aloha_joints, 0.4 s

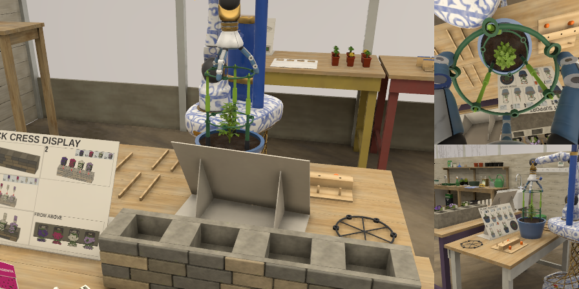R joints -10 -6 31 105 5 79 -29, 299 237 408, 0 3 -100, 36 93 3, 142, tips 0 -94 139, 80 47 140, -81 47 140. Torso joints 482. Base. Camera 1568 1064 769, -76 -53 -39, -57 82 0
[-0.170, -0.105, 0.543, 1.838, 0.081, 1.376, -0.507, 1.00, 0.000, -0.094, 0.139, 0.080, 0.047, 0.140, -0.081, 0.047, 0.140, 0.482, 0.000, 0.000, 0.000]

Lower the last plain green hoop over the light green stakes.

[-0.170, -0.111, 0.540, 1.868, 0.086, 1.344, -0.513, 1.00, 0.000, -0.085, 0.143, 0.071, 0.040, 0.145, -0.072, 0.041, 0.144, 0.482, 0.000, 0.000, 0.000]
